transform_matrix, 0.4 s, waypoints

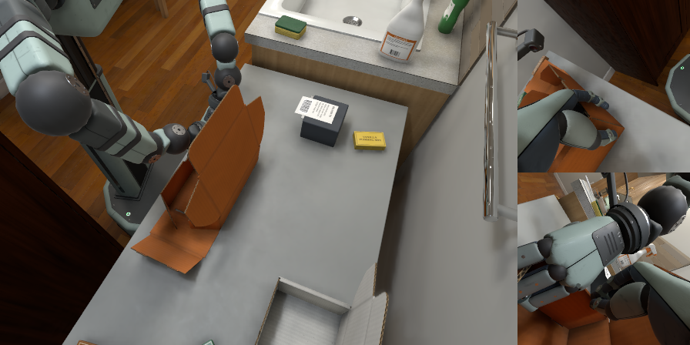R 457 -183 93, 43 20 -88, 45 80 40, 0, tips 12 35 104, 18 42 105, 4 40 105, -11 38 102. L 376 -148 36, 0 15 -99, 46 88 13, 18, tips 9 -31 105, 23 -76 104, 3 -48 97, -10 -44 95. Base. Camera 593 -722 773, -7 53 -84, 99 13 0
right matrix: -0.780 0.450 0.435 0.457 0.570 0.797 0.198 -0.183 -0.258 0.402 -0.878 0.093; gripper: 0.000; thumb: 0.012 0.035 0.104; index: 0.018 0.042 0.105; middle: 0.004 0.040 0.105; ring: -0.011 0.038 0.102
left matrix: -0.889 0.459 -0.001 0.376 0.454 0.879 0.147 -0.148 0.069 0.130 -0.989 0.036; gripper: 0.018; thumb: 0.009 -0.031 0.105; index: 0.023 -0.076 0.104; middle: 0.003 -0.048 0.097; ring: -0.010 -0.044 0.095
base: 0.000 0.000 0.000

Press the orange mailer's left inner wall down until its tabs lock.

right matrix: -0.785 0.454 0.422 0.453 0.563 0.807 0.178 -0.187 -0.260 0.377 -0.889 0.079; thumb: 0.013 0.038 0.103; index: 0.018 0.040 0.105; middle: 0.004 0.040 0.104; ring: -0.011 0.039 0.102
left matrix: -0.891 0.454 0.009 0.378 0.447 0.875 0.187 -0.150 0.077 0.171 -0.982 0.028; gripper: 0.003; thumb: 0.008 -0.042 0.101; index: 0.022 -0.076 0.104; middle: 0.003 -0.046 0.096; ring: -0.010 -0.039 0.092
